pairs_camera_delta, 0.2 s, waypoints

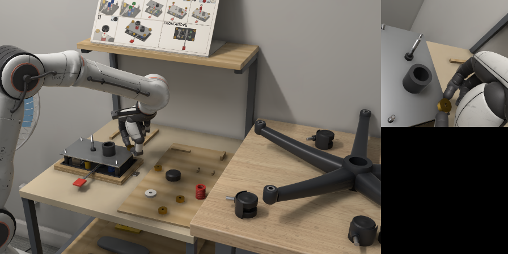R -192 76 1507, -3 88 47, -47 -43 77, 14, tips 24 41 154, 25 90 156, 9 63 99, -14 58 89, -31 58 80. Base. Camera 785, 1 -90 -44

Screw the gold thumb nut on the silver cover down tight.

position x=+0 y=+0 z=+0 rotation rx=+0.0 ry=+0.0 rz=+0.0 grip=+1 thumb thumb_x=-10 thumb_y=+0 thumb_z=+0 index index_x=+10 index_y=-1 index_z=+0 middle middle_x=+0 middle_y=+0 middle_z=+0 ring ring_x=+0 ring_y=+0 ring_z=+0 little little_x=+0 little_y=+0 little_z=+0 | base forward=+0 left=+0 turn_left=+0.0
